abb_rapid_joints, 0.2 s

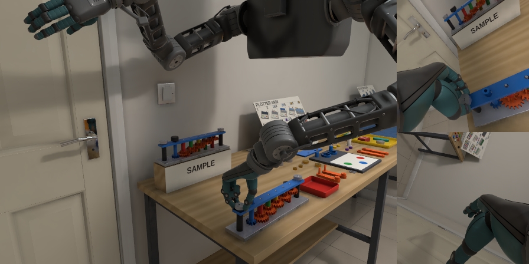R joints 63 11 -46 79 0 -80 -29, 744 -135 534, 53 -72 -44, 75 64 -15, 96, tips 15 -12 123, 21 106 124, 4 106 125, -13 107 122. L joints 29 46 -66 95 76 -43 -49, 412 131 91, 0 0 -100, -17 98 0, 18, tips 14 -30 124, 26 -62 126, 7 -63 125, -10 -41 59. Torso joints 634. Base. Camera 923 579 451, -62 -75 -23, -77 64 -2
T_ROB_R: MoveAbsJ [63.2,10.6,-45.6,79.3,-0.3,-79.7,-29.4], vmax, fine, tool0;
T_ROB_R: g_MoveTo 96.0;
T_ROB_R: Set_thumb [15.0,-12.0,123.1];
T_ROB_R: Set_index [21.1,105.6,124.2];
T_ROB_R: Set_middle [3.9,106.3,125.3];
T_ROB_R: Set_ring [-12.5,106.7,121.6];
T_ROB_L: MoveAbsJ [28.8,45.7,-65.5,94.9,76.4,-42.8,-49.4], vmax, fine, tool0;
T_ROB_L: g_MoveTo 17.7;
T_ROB_L: Set_thumb [14.0,-29.7,124.0];
T_ROB_L: Set_index [25.6,-61.6,125.5];
T_ROB_L: Set_middle [6.7,-63.3,124.6];
T_ROB_L: Set_ring [-10.2,-40.9,59.4];
Set_torso [633.6];
Set_base [0.0,0.0,0.0];

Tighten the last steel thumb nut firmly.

T_ROB_L: MoveAbsJ [28.8,45.7,-65.5,94.9,76.3,-42.8,-49.3], vmax, fine, tool0;
T_ROB_L: g_MoveTo 2.6;
T_ROB_L: Set_thumb [20.5,-67.2,106.5];
T_ROB_L: Set_index [20.6,-41.1,117.5];
T_ROB_L: Set_middle [5.1,-45.7,116.6];
T_ROB_L: Set_ring [-10.2,-41.8,56.5];
